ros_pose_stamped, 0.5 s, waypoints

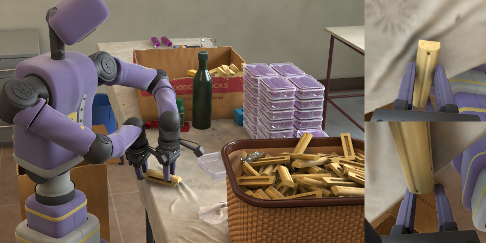R 170 220 739, -2 25 -97, 7 -97 -25, 23. L 267 227 758, 0 0 -100, 7 -100 0, 23. Camera 1179 -1156 1632, -49 78 -39, 85 53 1
right_pose: {position: {x: 0.1703, y: 0.2200, z: 0.7386}, orientation: {x: -0.992, y: -0.034, z: 0.006, w: 0.125}}
right_gripper: {position: 0.0234}
left_pose: {position: {x: 0.2671, y: 0.2266, z: 0.7580}, orientation: {x: 0.999, y: 0.035, z: 0.000, w: 0.000}}
left_gripper: {position: 0.0230}

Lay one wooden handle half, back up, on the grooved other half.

right_pose: {position: {x: 0.1703, y: 0.2201, z: 0.7386}, orientation: {x: -0.992, y: -0.034, z: 0.006, w: 0.125}}
right_gripper: {position: 0.0000}
left_pose: {position: {x: 0.2644, y: 0.2279, z: 0.7489}, orientation: {x: 0.999, y: 0.036, z: 0.000, w: 0.000}}
left_gripper: {position: 0.0000}
